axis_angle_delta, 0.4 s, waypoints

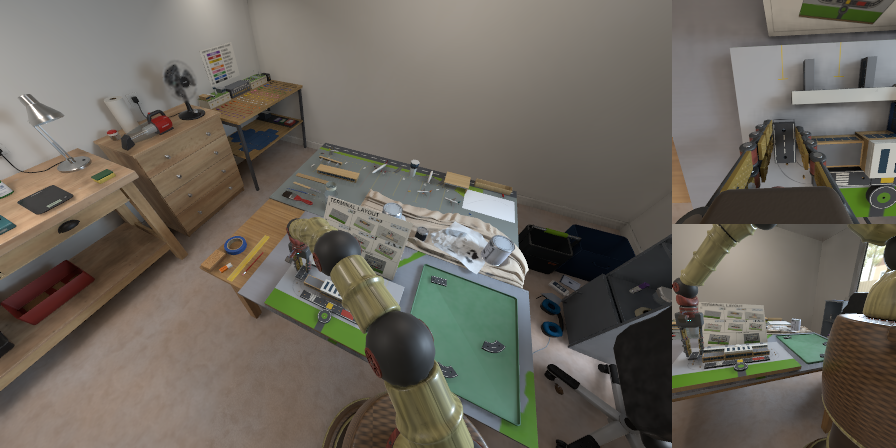R 656 430 70, 0 0 -100, -33 -94 0, 35. Base. Camera 59 207 1047, 67 8 -74, 12 -99 0

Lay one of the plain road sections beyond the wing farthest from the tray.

position: 0.0 0.1 -0.5; rotation: 0.45 -0.38 -0.81 0.1; gripper: 2.6
base: 0.0 0.0 0.0
